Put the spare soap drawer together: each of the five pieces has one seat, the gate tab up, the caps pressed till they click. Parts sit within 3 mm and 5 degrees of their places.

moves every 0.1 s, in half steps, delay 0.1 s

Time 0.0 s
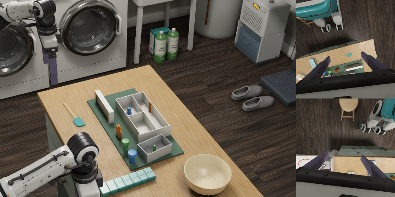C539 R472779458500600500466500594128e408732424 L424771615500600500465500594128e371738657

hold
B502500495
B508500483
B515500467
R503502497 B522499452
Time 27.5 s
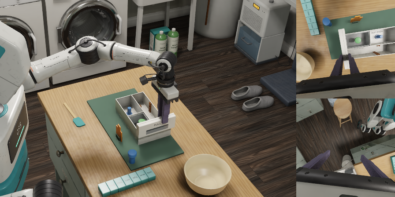C539 R458779419500600500505500600128e386733413 L530816607501600499455502589021e457755631

L498502501
hold
hold
hold
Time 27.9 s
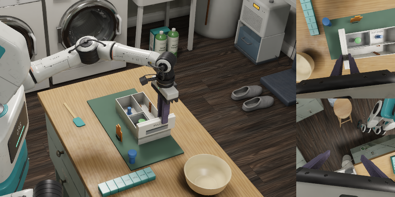C539 R458779419500600500505500600128e386733413 L529817607502600498455502589021e457755632

L500508500
L500520500
L500530500
L500534500
L500536500
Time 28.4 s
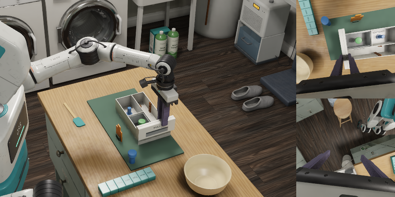C539 R458779419500600500505500600128e386733413 L529819607502600499455502589021e457757632

L498534501
L500528500
L500518500
L500512500
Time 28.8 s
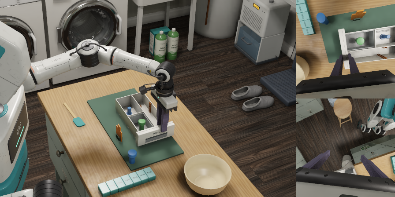C539 R458779420500600500505500600128e386733413 L529828608501600498455502589021e457760633

L500508500
hold
hold
L500504500500500500529
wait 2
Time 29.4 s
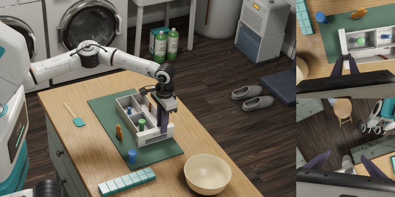C539 R458779419500600500505500600128e386733413 L529829608501600498455502589021e458761633

hold
hold
hold
L499488498
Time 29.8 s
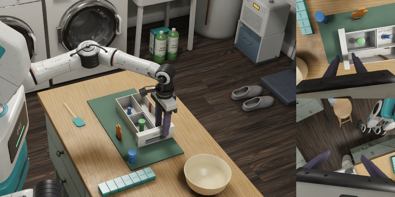C539 R458779419500600500505500600128e386733413 L529830608501600498455502589050e458761634

L497468497
L485454481
L464450455e488464507
L446458436501500502500e485462510
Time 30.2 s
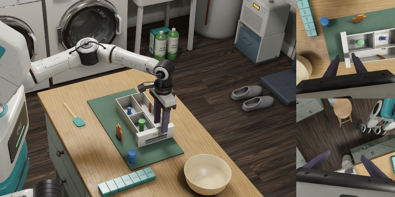C539 R458779420500600500505500600128e386733413 L527823604501600498455502589050e457758634

L434476425
L431492417501500502500
L429500416
L434502422500500503500
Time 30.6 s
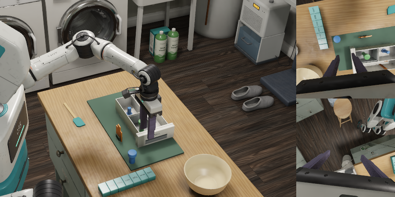C539 R458779420500600500505500600128e386732413 L512818587501600500455501589050e454752636

L444506434
L461512452500500503500
L480518475
L492518491
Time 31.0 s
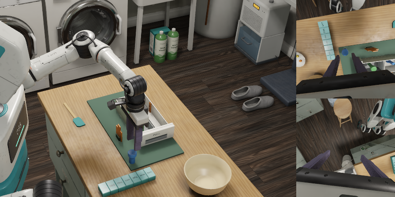C539 R458779419500600500505500600128e386732413 L502819576501600500455500589050e455750634

L499510498
L500504500
hold
hold
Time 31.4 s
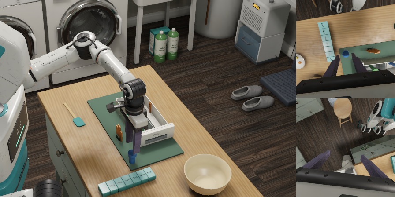C539 R458779419500600500505500600128e386732413 L501822574500600500455500589050e455751634

hold
L500508500
L500518500e500498497
L498532501e502504499
L499538498
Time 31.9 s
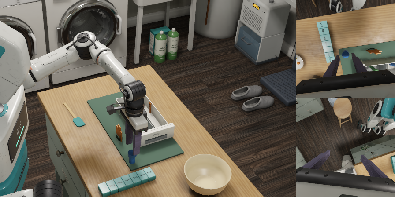C539 R458779419500600500505500600128e386732413 L502825574500600500455500589050e455751633

L500534500
L500524500
L500514500
L500508500
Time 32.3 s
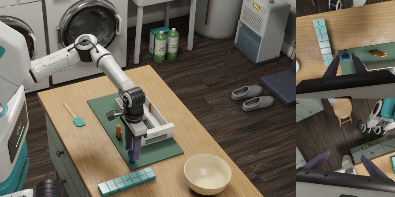C539 R458779419500600500505500600128e386732413 L501831574500600500455500589050e456754634

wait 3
L500500500500500500460
L500500500500500500460
L500500500500500500460
hold
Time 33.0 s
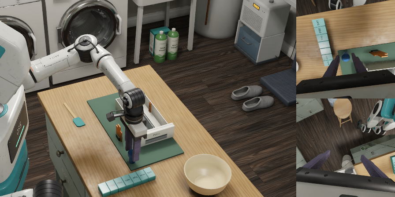C539 R458779419500600500505500600128e386732413 L501832574500600500455500589050e456755634

L500500500500500500460
L500500500500500500490
L500488500500498500490
L500468503500498500490
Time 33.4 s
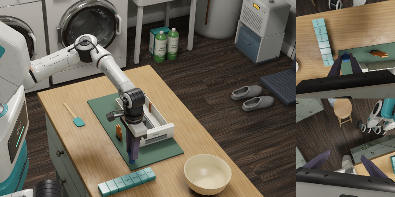C539 R458779419500600500505500600128e386732413 L501832574500600500455500589032e456755634

L498446517500494500500
L497428541500486500500
L494430569500474500500
L493446593501466502500
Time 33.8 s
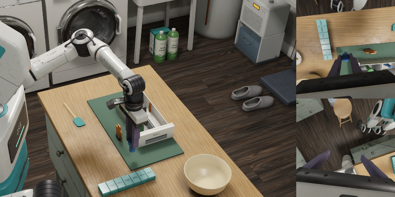C539 R458779419500600500505500600128e386732413 L501819581501600499448501585032e453751637

L491466607501460502500e451492560
L492480614501458502500e447498561
L490490616501458502500e447510558
L492498617503458500500e447516553
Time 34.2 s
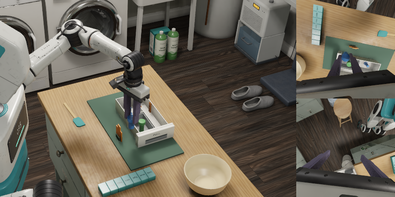C539 R458779419500600500505500600128e386732413 L499812605500600499424500565032e442749650

L492502617502456499500e451518547
L490502616500456500500e451516542
L491504607501460502500
L493504590503468500500
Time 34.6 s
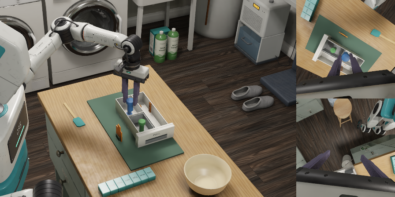C539 R458779419500600500505500600128e386732413 L497812627500600499409500540032e431753661

L495510563503478500500
L498516532502488499500
L500516513502494499500
L501510504
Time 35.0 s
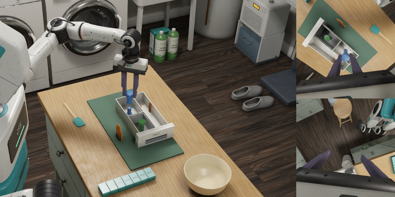C539 R458779420500600500505500600128e386733413 L496815642500600500403500523032e425756665

L500504500
hold
hold
hold
L500510500
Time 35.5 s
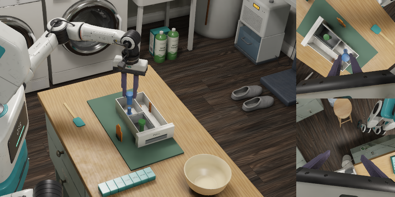C539 R458779419500600500505500600128e386733413 L496816642500600500403500522032e425757666

L500520500
L500524500
L500524500
L500524500
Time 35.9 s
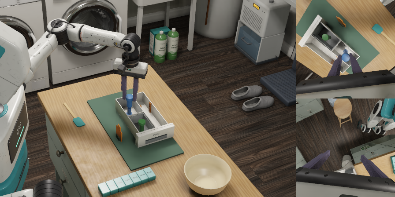C539 R458779419500600500505500600128e386733413 L496820642500600500403500522032e425758666

L500524500
L500528500
L500532500
L500528500
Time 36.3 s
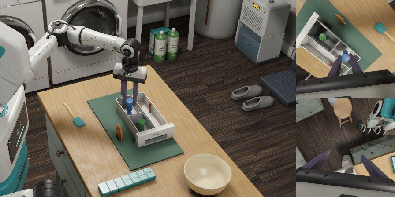C539 R458779419500600500505500600128e386733413 L496825642500600500403500522032e425760666

L500524500
L500518500
L500512500
L500514500
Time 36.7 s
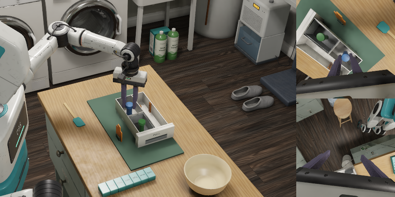C539 R458779419500600500505500600128e386732413 L496830642500600500403500522032e425761667

L500516500
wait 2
L500508500500500500514
L500502500500500500510
hold
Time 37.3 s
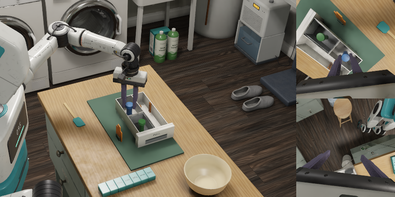C539 R458779419500600500505500600128e386733413 L496830642500600501403500522032e425761667

hold
hold
L500498500
hold
